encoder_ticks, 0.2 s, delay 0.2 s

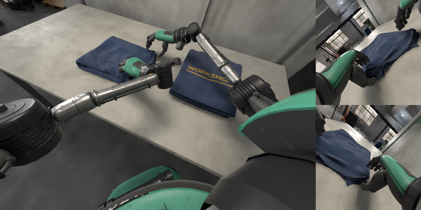R joints 50 40 -23 66 90 -52 -52, 681 -291 50, 32 27 -91, 70 59 41, 57, tips 15 11 124, 21 83 125, 4 83 125, -13 83 122, -28 85 109. L joints 76 -10 -89 74 6 -103 99, 545 -131 50, 38 16 -91, -85 -33 -41, 57, tips 15 -11 124, 21 -83 125, 4 -83 126, -12 -84 122, -28 -85 110. Torso joints 207. Base. Head -25 48. Camera 142 -33 442, 47 -28 -83, -42 -91 7
2616,2503,1787,2803,3070,1452,1451,57,15,11,124,21,83,125,4,83,125,-13,83,122,-28,85,109,2911,1935,1030,2893,2115,876,3175,57,15,-11,124,21,-83,125,4,-83,126,-12,-84,122,-28,-85,110,207,0,0,2048,1763,2593

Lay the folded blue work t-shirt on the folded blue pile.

2605,2491,1793,2784,3079,1460,1422,57,15,11,124,21,83,125,4,83,125,-13,83,122,-28,85,109,2896,1932,1021,2876,2106,890,3185,57,15,-10,124,21,-83,125,4,-82,125,-12,-84,122,-27,-85,110,207,0,0,2048,1763,2593
